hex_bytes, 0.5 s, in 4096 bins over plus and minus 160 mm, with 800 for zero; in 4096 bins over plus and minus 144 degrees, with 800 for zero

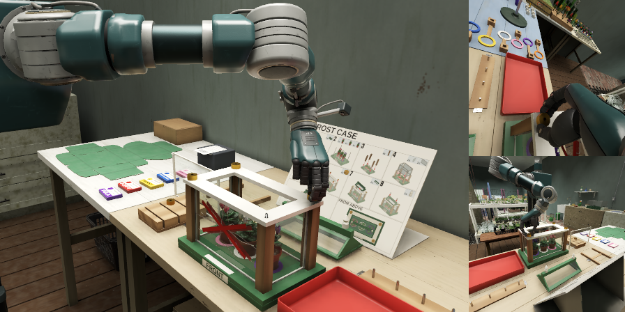R 179 351 841, 0 100 0, 11 0 -99, 18, tips 16 30 124, 23 63 125, 6 64 125, -10 42 56, -22 41 51. Base. Camera 565, 0 30 95, 100 -1 0

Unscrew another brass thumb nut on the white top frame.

80A8047FA7FA803498F788008008008008008008008008008058167FA800800800800800800
